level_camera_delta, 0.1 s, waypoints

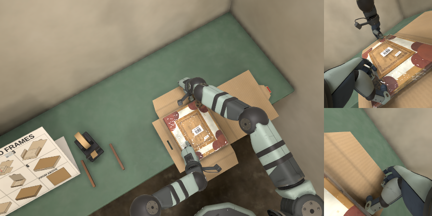R 25 1286 549, 9 99 -15, -47 17 86, 38, tips 13 5 96, 13 75 97, 5 37 62, -8 34 56. L 50 1295 284, 17 94 31, 49 19 -85, 28, tips 13 -11 90, 13 -67 91, 6 -36 62, -8 -34 55. Base. Camera 2099, -6 93 35, 100 6 0

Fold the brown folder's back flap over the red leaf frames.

R503480483499501500499t500500500i500499499m500500500r500500499 L500508500491500495499t498501500i500500502m500499499r500500499 B500500500
